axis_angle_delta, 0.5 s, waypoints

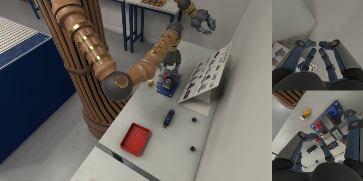R 518 -16 159, 0 -1 -100, 100 -5 0, 8, tips 0 -14 178, 116 0 176, 0 14 178, -119 0 176. L 674 460 238, 75 27 -60, -11 95 29, 19, tips 0 19 179, 20 0 179, 0 -19 179, -19 0 179. Base. Camera 654 -721 845, -27 57 -78, 90 43 0

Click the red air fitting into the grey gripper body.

right position: -1.6 2.3 -2.4; rotation: 0.34 0.26 -0.90 1.2; gripper: 0.0; thumb: 0.0 1.9 -1.2; index: 0.0 0.0 0.0; middle: 0.0 -2.8 -1.9; ring: 0.0 0.0 0.0
left position: -0.1 0.0 -0.1; gripper: 2.0; thumb: 0.0 0.1 0.0; index: 0.0 0.1 0.0; middle: 0.0 0.0 0.0; ring: 0.0 0.0 0.0
base: 0.0 0.0 0.0
